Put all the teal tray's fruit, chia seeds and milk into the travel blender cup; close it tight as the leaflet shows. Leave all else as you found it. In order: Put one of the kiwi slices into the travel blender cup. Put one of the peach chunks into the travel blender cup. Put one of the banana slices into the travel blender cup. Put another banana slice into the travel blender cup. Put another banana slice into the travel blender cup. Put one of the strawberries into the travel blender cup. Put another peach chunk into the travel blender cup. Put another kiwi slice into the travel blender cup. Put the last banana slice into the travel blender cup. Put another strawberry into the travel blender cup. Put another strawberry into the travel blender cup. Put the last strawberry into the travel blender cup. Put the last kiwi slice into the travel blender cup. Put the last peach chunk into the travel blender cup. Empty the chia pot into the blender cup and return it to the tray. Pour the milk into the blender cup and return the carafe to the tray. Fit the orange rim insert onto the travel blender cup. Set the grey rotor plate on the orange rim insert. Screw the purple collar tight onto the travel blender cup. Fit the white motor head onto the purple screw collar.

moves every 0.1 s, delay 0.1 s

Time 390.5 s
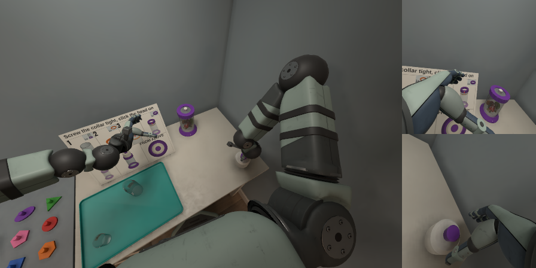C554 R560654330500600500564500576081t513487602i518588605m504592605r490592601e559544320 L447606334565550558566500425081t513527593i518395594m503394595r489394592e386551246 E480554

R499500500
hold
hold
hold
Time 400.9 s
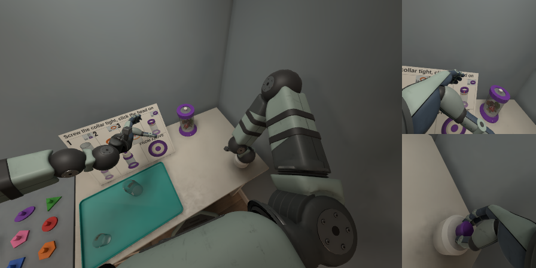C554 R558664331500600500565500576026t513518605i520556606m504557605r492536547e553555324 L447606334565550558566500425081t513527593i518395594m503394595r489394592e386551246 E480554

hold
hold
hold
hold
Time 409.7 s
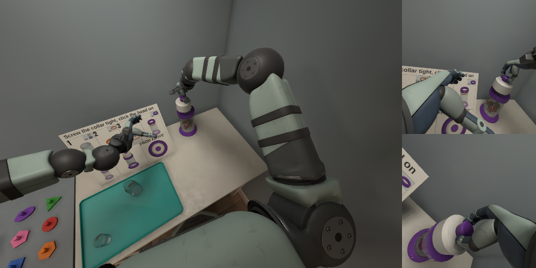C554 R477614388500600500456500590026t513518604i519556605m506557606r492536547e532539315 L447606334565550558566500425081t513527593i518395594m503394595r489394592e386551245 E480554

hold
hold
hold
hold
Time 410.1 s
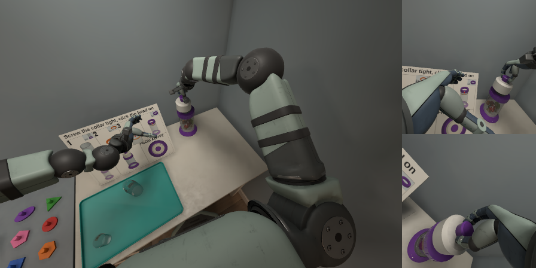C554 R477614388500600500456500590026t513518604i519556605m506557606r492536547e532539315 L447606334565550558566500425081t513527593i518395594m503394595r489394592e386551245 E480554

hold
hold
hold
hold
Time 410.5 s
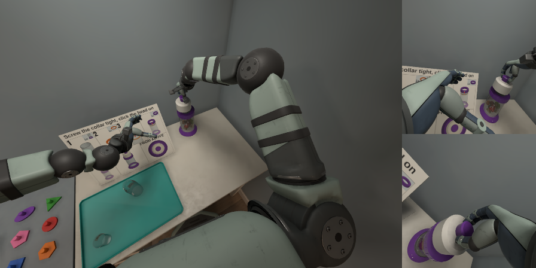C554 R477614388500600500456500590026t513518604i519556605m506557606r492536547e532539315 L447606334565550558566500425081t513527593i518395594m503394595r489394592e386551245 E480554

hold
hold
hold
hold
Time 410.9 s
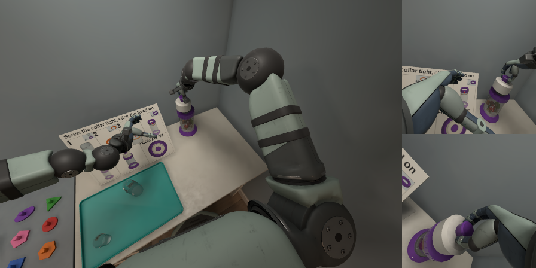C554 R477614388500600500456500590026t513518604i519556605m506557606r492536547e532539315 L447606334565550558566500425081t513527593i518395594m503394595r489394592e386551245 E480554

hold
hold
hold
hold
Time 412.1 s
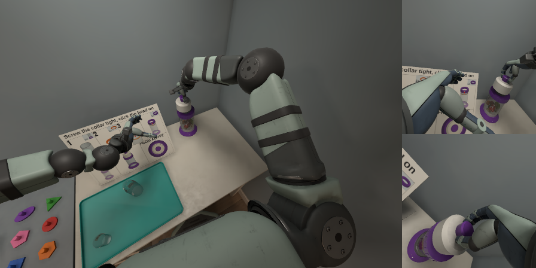C554 R477614388500600500456500590026t513518604i519556605m506557606r492536547e532539315 L447606334565550558566500425081t513527593i518395594m503394595r489394592e386551245 E480554

R505499501i499489497m499488495
R504500500501500499500
R502502499
R501503499
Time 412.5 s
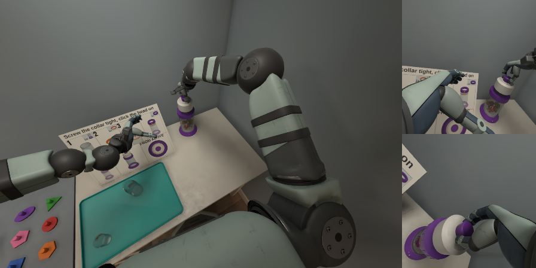C554 R479615389502600502456500590026t513518604i520556605m505557605r492536547e532539315 L447606334565550558566500425081t513527593i518395594m503394595r489394592e386551245 E480554

R501504499
R501504499
R501503499
R501503499
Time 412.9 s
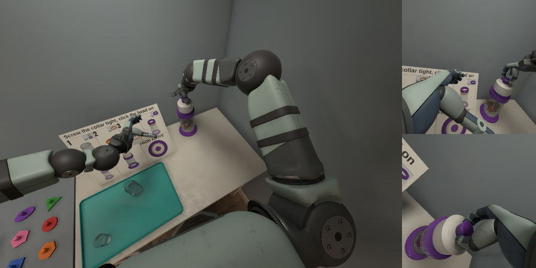C554 R479617389503600501456500590026t513518604i520556605m505557605r492536547e531540316 L447606334565550558566500425081t513527593i518395594m503394595r489394592e386551245 E480554

R502503498
R502504498
R501504499
R501504499
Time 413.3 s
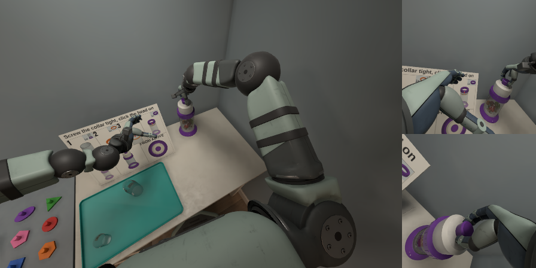C554 R479619389502600502456500590026t513518604i520556605m505557605r492536547e531541316 L447606334565550558566500425081t513527593i518395594m503394595r489394592e386551245 E480554

R501504498
R502505498
R501499499500500500500
hold
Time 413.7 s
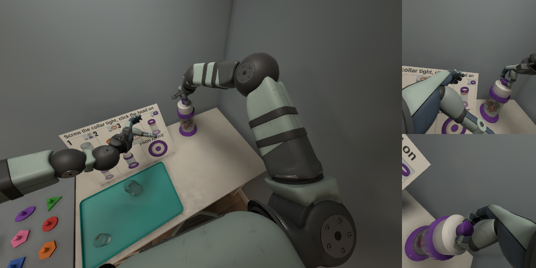C554 R479620390502600502456499590026t513518604i520556605m505557605r492536547e531542317 L447606334565550558566500425081t513527593i518395594m503394595r489394592e386551246 E480554

hold
hold
hold
hold
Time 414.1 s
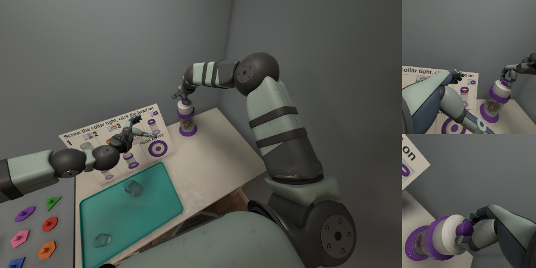C554 R479620389502600502456499590026t513518604i520556605m505557605r492536547e531542316 L447606334565550558566500425081t513527593i518395594m503394595r489394592e386551246 E480554

hold
hold
R502500499
R502503499t502535486i498483494m500483492
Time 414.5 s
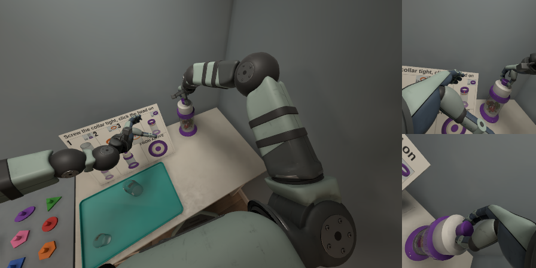C554 R479620389502600502456499590026t513518604i520556605m505557605r492536547e531542316 L447606334565550558566500425081t513527593i518395594m503394595r489394592e386551245 E480554

R502505498t504542480i497479492m499479490
R502508498499500500500t504542479
R501511499t504543479i496477491m500478489
R502513500
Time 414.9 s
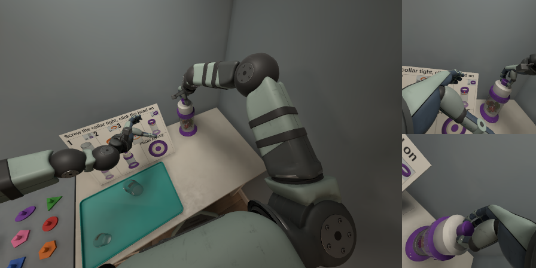C554 R478620390502600502456499590024t512519604i519556605m499555605r492536547e531542317 L447606334565550558566500425081t513527593i518395594m503394595r489394592e386551246 E480554

R503515500
R504516500
R504518500
hold
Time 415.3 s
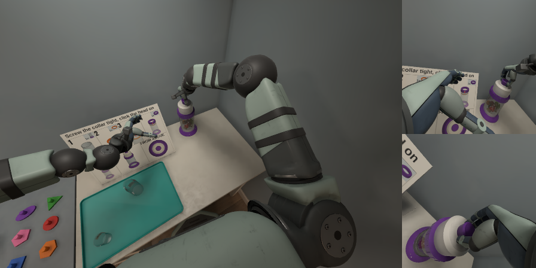C554 R478620391501600502455499589024t511519604i514556605m498555605r492536547e531543319 L447606335565550558566500425081t513527593i518395594m503394595r489394592e386551248 E480554

R505519500
hold
hold
hold
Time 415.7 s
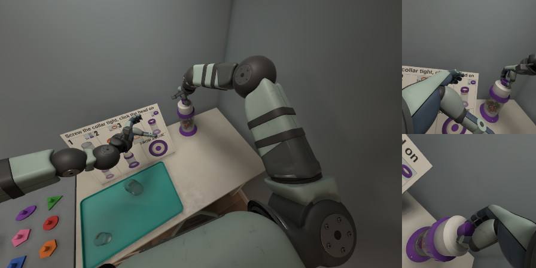C554 R478620391501600502455499589024t511519604i514556605m498555605r492536547e530544319 L447606335565550558566500425081t513527593i518395594m503394595r489394592e386551248 E480554

R505515500
R505511500
R505507500
R505503500
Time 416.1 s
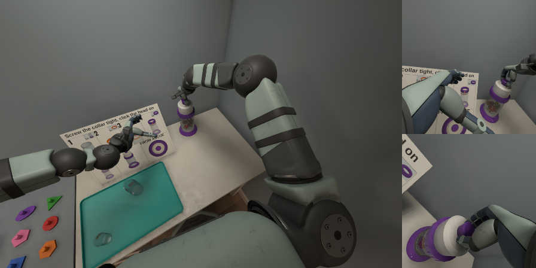C554 R478620390501600501455499589024t511519604i514556605m498555605r492536547e531543318 L447606335565550558566500425081t513527593i518395594m503394595r489394592e386551247 E480554

R505500500
R504497500
R504496499
hold
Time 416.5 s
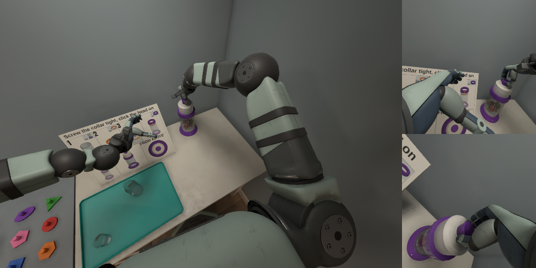C555 R479620389502600501455500589024t513519604i514557605m498555605r492536547e531542316 L447606334565550558566500425081t513527593i518395594m503394595r489394592e386551245 E480554

R501496498501500500500
Ri503475490m506480490
hold
hold
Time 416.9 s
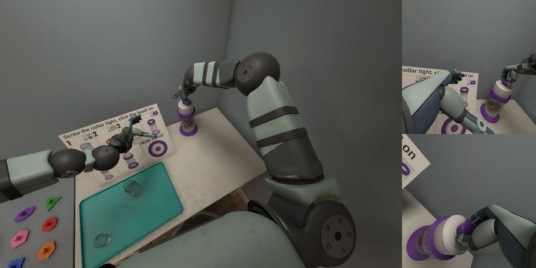C555 R479620389502600501455500589024t515520604i517558606m498554605r492536547e531542316 L447606334565550558566500425081t513527593i518395594m503394595r489394592e386551245 E480554

hold
R501497498
hold
hold
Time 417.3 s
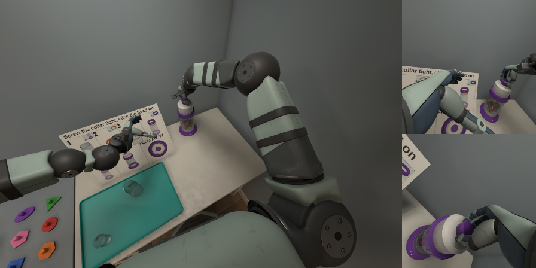C555 R479620389502600501455500589023t515520605i520557606m499554605r492536547e531542316 L447606333565550558566500425081t513527593i518395594m503394595r489394592e386551245 E480554

hold
hold
hold
hold
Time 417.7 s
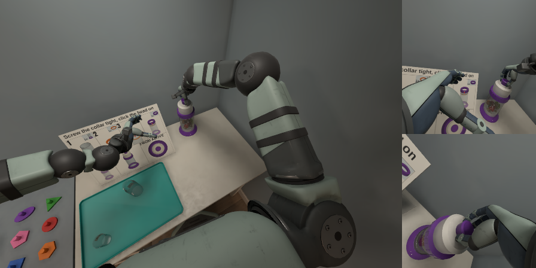C555 R479620389502600501455500589023t515520605i520557606m499554605r492536547e531541316 L447606333565550558566500425081t513527593i518395594m503394595r489394592e386551245 E480554

hold
Rt502541478i496474489m505480489
hold
hold
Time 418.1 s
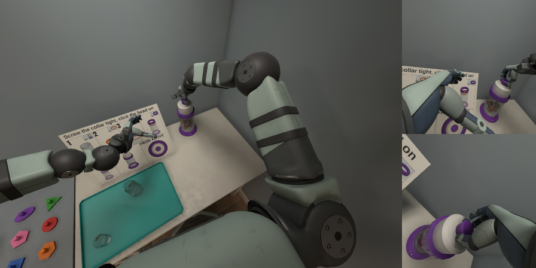C555 R479620389502600501455500589023t514520604i522556606m502555605r492536547e531541316 L447606333565550558566500425081t513527593i518395594m503394595r489394592e386551245 E480554

hold
hold
Rt508542479
R501498499t506529490i494485494m500485494
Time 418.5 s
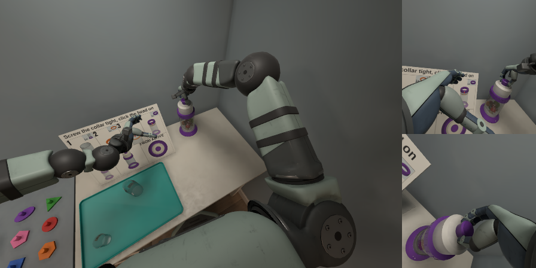C555 R479620389502600501455500589023t509519604i524554605m504556605r492536547e531541316 L447606334565550558566500425081t513527593i518395594m503394595r489394592e386551245 E480554

Rt502507499i498497499m500496499
R501499498t501500500i500501500m499500500
Rt500500499m500501500
Rt500500499i501501500
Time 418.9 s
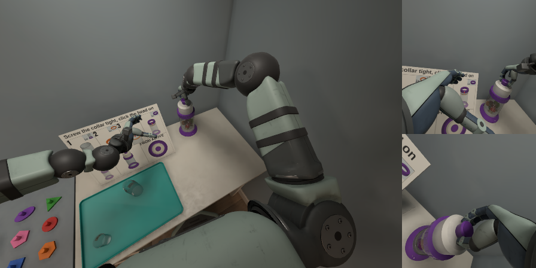C554 R479620389502600502455499589027t510517605i524556606m504558606r492536547e531542316 L447606334565550558566500425081t513527593i518395594m503394595r489394592e386551245 E480554

Rm500501500
R501499498t500498500i500503500m500503500
Rt501496500i498508499m500507499r500499503
R501496499t503493501i498510500m501510499r500498505
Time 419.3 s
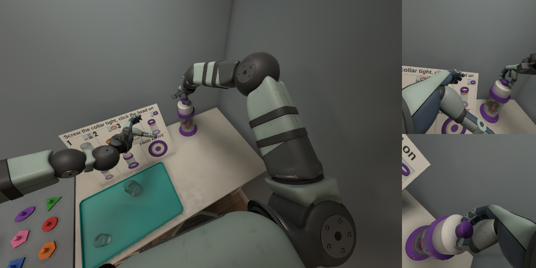C554 R479620389502600502455499589031t509515604i525558606m504560606r492536547e531542316 L447606334565550558566500425081t513527593i518395594m503394595r489394592e386551245 E480554

R502490499t503493500i497511500m501511499r500498506
R505482499t502493500i497509500m501509500r500499505
R514474498t501496500m501504500r500500504
R525472496i498503500
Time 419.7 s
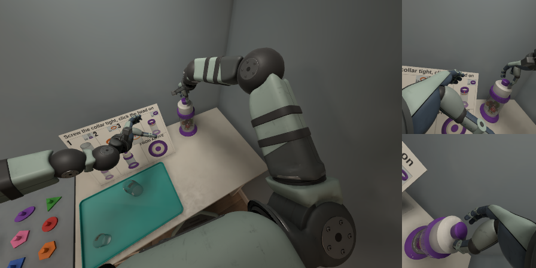C554 R480614389502600502455500589051t512508604i521570605m505572605r492534553e532539315 L447606334565550558566500425081t513527593i518395594m503394595r489394592e386551245 E480554

R537478495
R544487495
R545492496
R539494497
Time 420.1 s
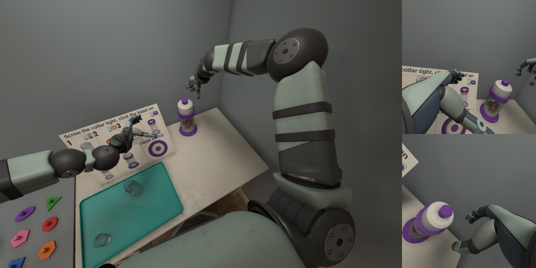C554 R496606388502600502455499590053t513506604i520572605m506572605r492534555e544531312 L447606334565550558566500425081t513527593i518395594m503394595r489394592e386551246 E480554

R529495497
R518496497
R508498498
hold
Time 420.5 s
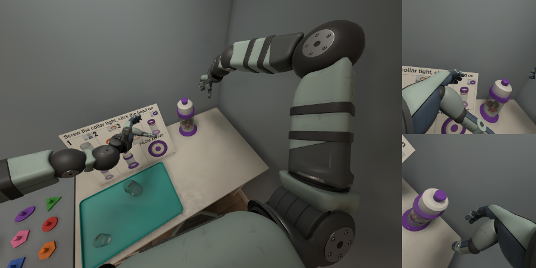C554 R507604387502600502455500589053t513506604i520572605m506572605r492534555e554528310 L447606334565550558566500425081t513527593i518395594m503394595r489394592e385551246 E480554

hold
hold
R501499499
hold
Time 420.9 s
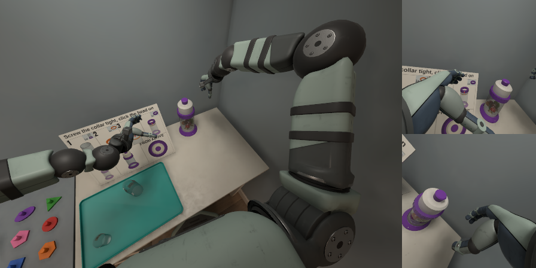C554 R507604387502600501455500589053t513506604i520572605m506572605r492534555e555527310 L447606334565550558566500425081t513527593i518395594m503394595r489394592e386551245 E480554

hold
hold
hold
hold
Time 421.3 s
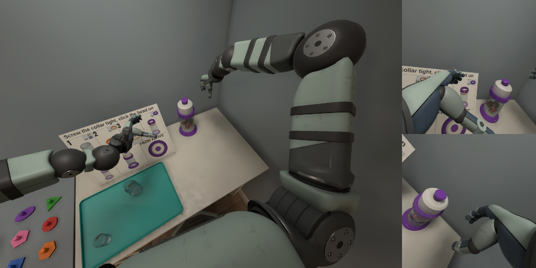C554 R507604387502600501455500589053t513506604i520572605m506572605r492534555e555527310 L447606334565550558566500425081t513527593i518395594m503394595r489394592e386551246 E480554

hold
hold
hold
hold
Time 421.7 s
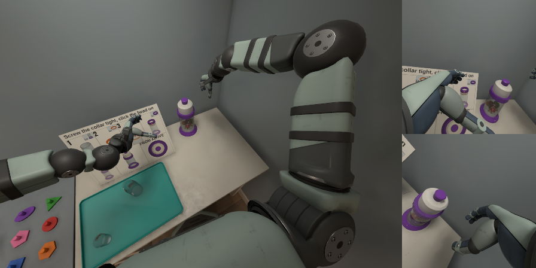C554 R507604387502600501455500590053t513506604i520572605m506572605r492534555e555527310 L447606334565550558566500425081t513527593i518395594m503394595r489394592e386551246 E480554

hold
hold
hold
hold
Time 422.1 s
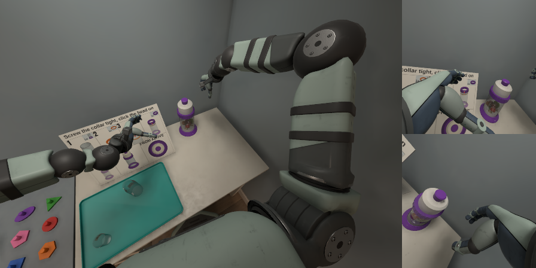C554 R507604387502600501455500589053t513506604i520572605m506572605r492534555e555527310 L447606334565550558566500425081t513527593i518395594m503394595r489394592e386551246 E480554

hold
hold
hold
hold
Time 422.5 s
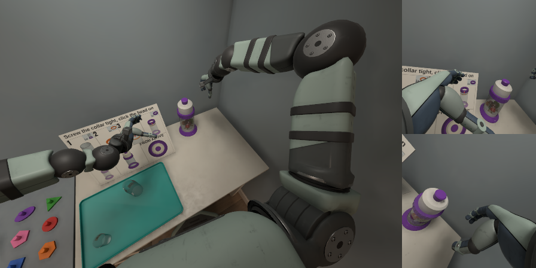C554 R507604387502600501455500589053t513506604i520572605m506572605r492534555e555527310 L447606334565550558566500425081t513527593i518395594m503394595r489394592e386551246 E480554

hold
hold
hold
hold
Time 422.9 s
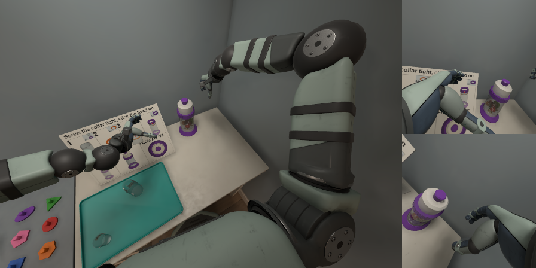C554 R507604387502600501455500589053t513506604i520572605m506572605r492534555e555527310 L447606334565550558566500425081t513527593i518395594m503394595r489394592e386551246 E480554

hold
hold
hold
hold
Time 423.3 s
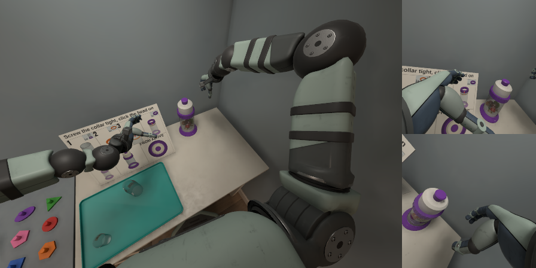C554 R507604387502600501455500589053t513506604i520572605m506572605r492534555e555527310 L447606334565550558566500425081t513527593i518395594m503394595r489394592e386551246 E480554

hold
hold
hold
hold
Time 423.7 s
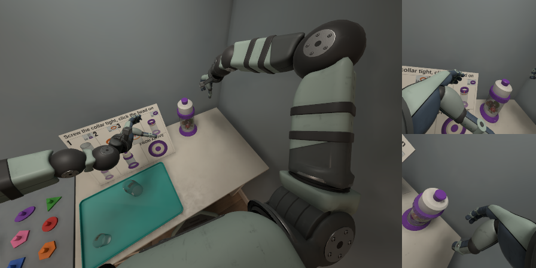C554 R507604387502600501455500589053t513506604i520572605m506572605r492534555e555527310 L447606334565550558566500425081t513527593i518395594m503394595r489394592e386551246 E480554

hold
hold
hold
hold
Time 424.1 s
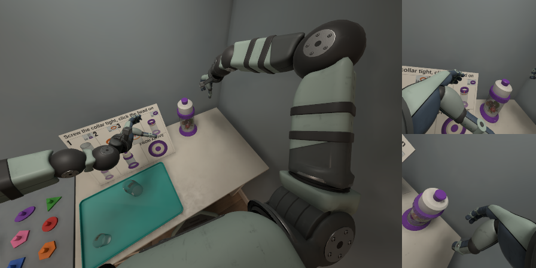C554 R507604387502600501455500589053t513506604i520572605m506572605r492534555e555527310 L447606334565550558566500425081t513527593i518395594m503394595r489394592e386551246 E480554

hold
hold
hold
hold
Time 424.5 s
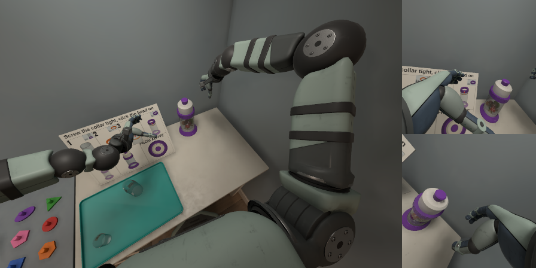C554 R507604387502600501455500589053t513506604i520572605m506572605r492534555e555527310 L447606334565550558566500425081t513527593i518395594m503394595r489394592e386551246 E480554

hold
hold
hold
hold
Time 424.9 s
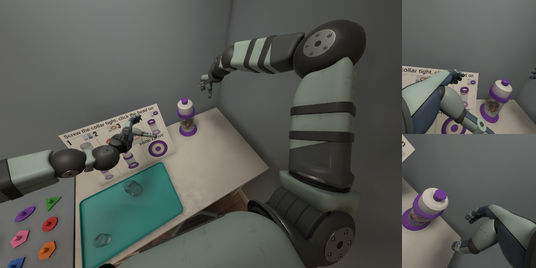C554 R507604387502600501455500589053t513506604i520572605m506572605r492534555e555527310 L447606334565550558566500425081t513527593i518395594m503394595r489394592e386551246 E480554

hold
hold
hold
hold
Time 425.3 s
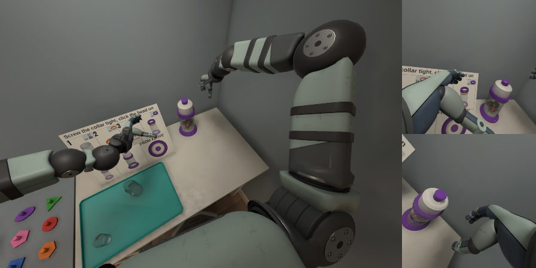C554 R507604387502600501455500589053t513506604i520572605m506572605r492534555e555527310 L447606334565550558566500425081t513527593i518395594m503394595r489394592e386551246 E480554

hold
hold
hold
hold
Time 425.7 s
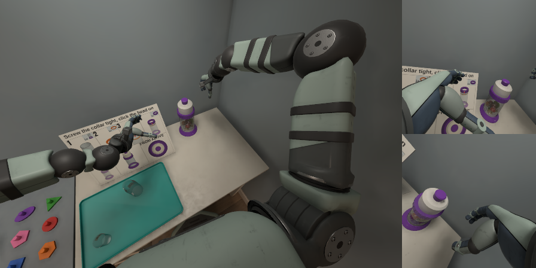C554 R507604387502600501455500589053t513506604i520572605m506572605r492534555e555527310 L447606334565550558566500425081t513527593i518395594m503394595r489394592e386551246 E480554

hold
hold
hold
hold
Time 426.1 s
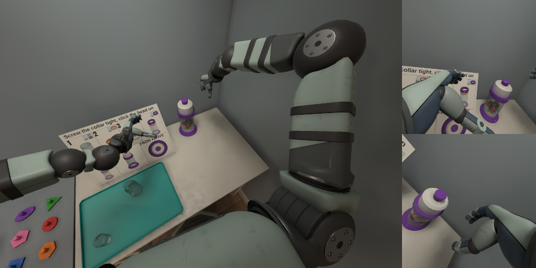C554 R507604387502600501455500589053t513506604i520572605m506572605r492534555e555527310 L447606334565550558566500425081t513527593i518395594m503394595r489394592e386551246 E480554

hold
hold
hold
hold
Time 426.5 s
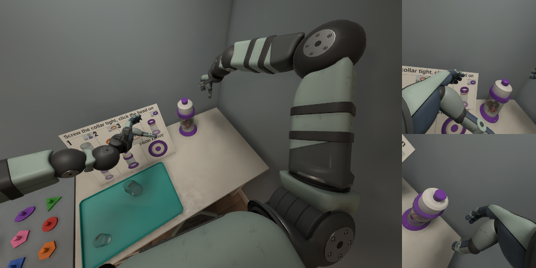C554 R507604387502600501455500589053t513506604i520572605m506572605r492534555e555527310 L447606334565550558566500425081t513527593i518395594m503394595r489394592e386551246 E480554

hold
hold
hold
hold
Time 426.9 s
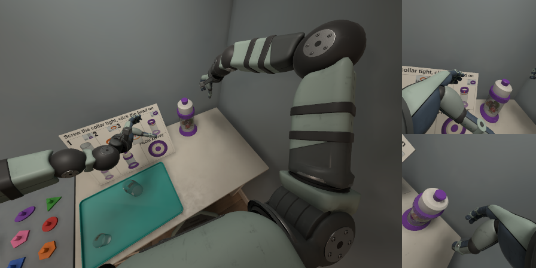C554 R507604387502600501455500589053t513506604i520572605m506572605r492534555e555527310 L447606334565550558566500425081t513527593i518395594m503394595r489394592e386551246 E480554

hold
hold
hold
hold
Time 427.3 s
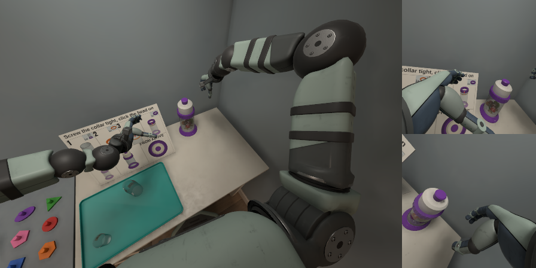C554 R507604387502600501455500589053t513506604i520572605m506572605r492534555e555527310 L447606334565550558566500425081t513527593i518395594m503394595r489394592e386551246 E480554

hold
hold
hold
hold
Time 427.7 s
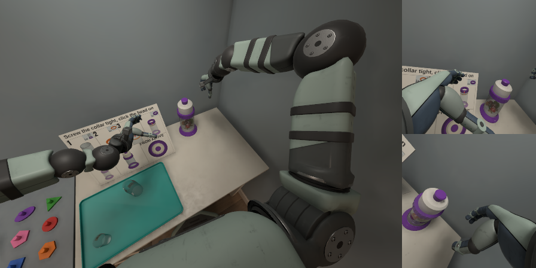C554 R507604387502600501455500589053t513506604i520572605m506572605r492534555e555527310 L447606334565550558566500425081t513527593i518395594m503394595r489394592e386551246 E480554

hold
hold
hold
hold
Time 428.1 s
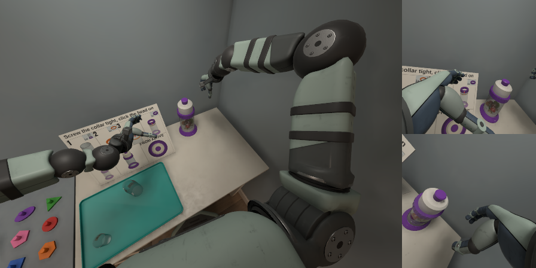C554 R507604387502600501455500589053t513506604i520572605m506572605r492534555e555527310 L447606334565550558566500425081t513527593i518395594m503394595r489394592e386551246 E480554

hold
hold
hold
hold
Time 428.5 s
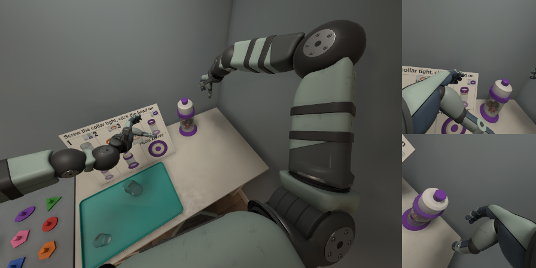C554 R507604387502600501455500589053t513506604i520572605m506572605r492534555e555527310 L447606334565550558566500425081t513527593i518395594m503394595r489394592e386551246 E480554

hold
hold
hold
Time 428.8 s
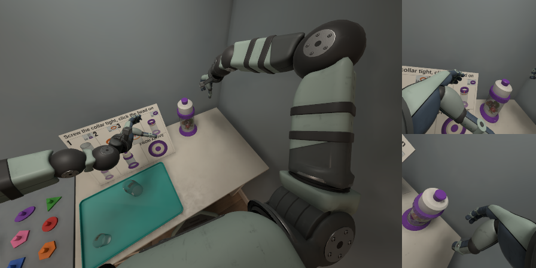C554 R507604387502600501455500589053t513506604i520572605m506572605r492534555e555527310 L447606334565550558566500425081t513527593i518395594m503394595r489394592e386551246 E480554

hold
hold
hold
hold
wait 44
done
